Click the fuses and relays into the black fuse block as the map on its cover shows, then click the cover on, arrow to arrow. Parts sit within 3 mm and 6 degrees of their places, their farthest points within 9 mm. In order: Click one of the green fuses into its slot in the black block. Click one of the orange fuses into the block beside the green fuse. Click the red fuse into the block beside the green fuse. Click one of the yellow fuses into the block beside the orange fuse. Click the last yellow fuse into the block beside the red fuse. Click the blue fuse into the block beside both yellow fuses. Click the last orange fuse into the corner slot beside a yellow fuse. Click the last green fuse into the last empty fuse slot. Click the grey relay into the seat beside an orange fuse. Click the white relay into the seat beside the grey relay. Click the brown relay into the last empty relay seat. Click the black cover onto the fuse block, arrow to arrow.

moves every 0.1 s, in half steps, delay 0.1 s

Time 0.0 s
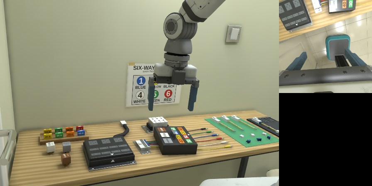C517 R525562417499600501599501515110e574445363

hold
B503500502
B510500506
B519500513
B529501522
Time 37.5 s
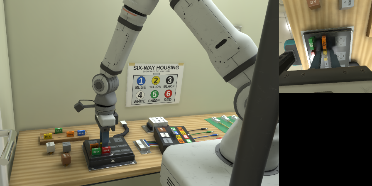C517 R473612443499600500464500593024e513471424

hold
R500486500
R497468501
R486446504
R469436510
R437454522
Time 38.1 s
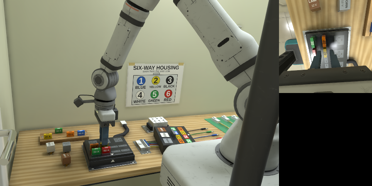C517 R472606443499600500464500593024e516468422

R408480533
R392498538
R389500538
R390500537
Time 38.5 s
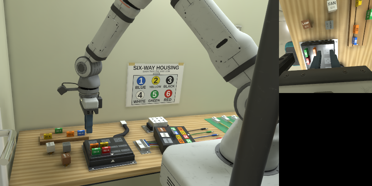C517 R455600449500600500464500593024e512472423

R390500537
R390502537
R393506536
R406524532
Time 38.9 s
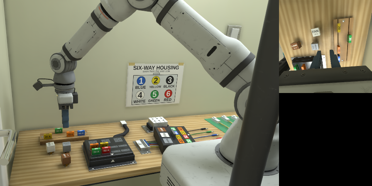C517 R430600457500600500464500593024e498490427

R423542527500500500500
R453546517
R480538507
R495520502
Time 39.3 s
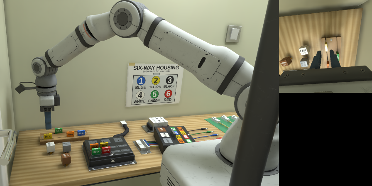C517 R417608462501600499464501593024e491504430

hold
R500500500
hold
R503500499
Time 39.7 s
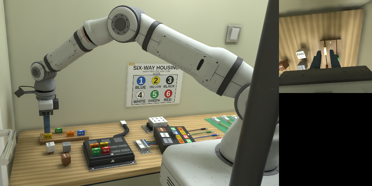C517 R416609462500600500464500593024e491505430

R500506500
R500514500
R501524498
R501530498
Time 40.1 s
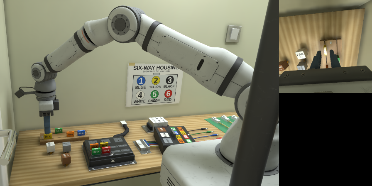C517 R416611462500600500464500593024e490506430

R501528498
R502520501
R500510500
hold
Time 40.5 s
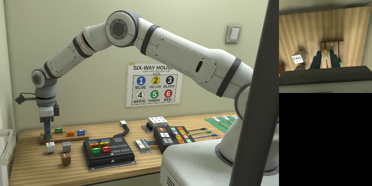C517 R417616462500600500464500593024e490509430

hold
R500498500500500500476
hold
hold
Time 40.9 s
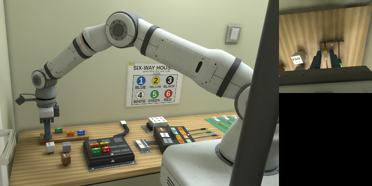C517 R417616462500600500464500593017e490509430

hold
hold
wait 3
R500484500
R502466501
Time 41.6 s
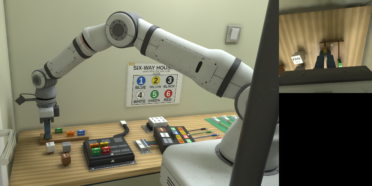C517 R417616462500600500464500593008e490509430

R504436500
R512416495
R535410487
R563422478
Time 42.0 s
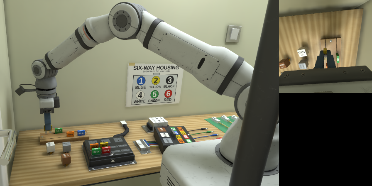C517 R417605462500600500464500593008e493501429

R588450469
R603478464500500500500
R609496461
R611500462
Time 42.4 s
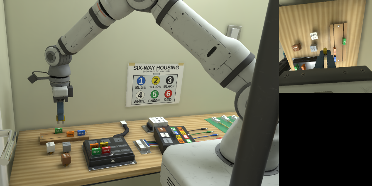C517 R434594456499600500464500593008e504482425

R611500462
R609500461
R609498461500500500500
R609500461
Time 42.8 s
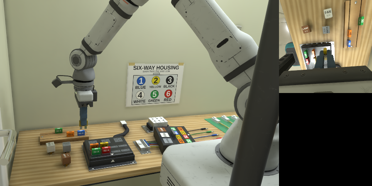C517 R456594448499600500464500593008e515468421

R610502463
R605510465
R577536473
R544562483
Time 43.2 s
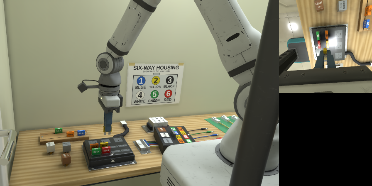C517 R481596440498600500465499593008e527459417

R517564494
R505546498
R503522499
hold
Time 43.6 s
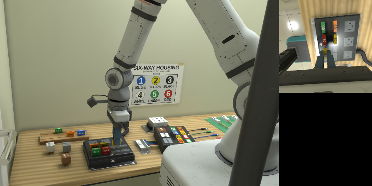C517 R485606439499600500464500593008e521464420

hold
hold
R500500500
R498504499
R497506501
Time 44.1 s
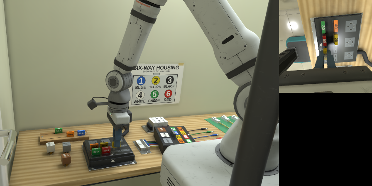C517 R485607439499600500464499593008e520464421

R499510502
R500510500
R500512500
R500512500
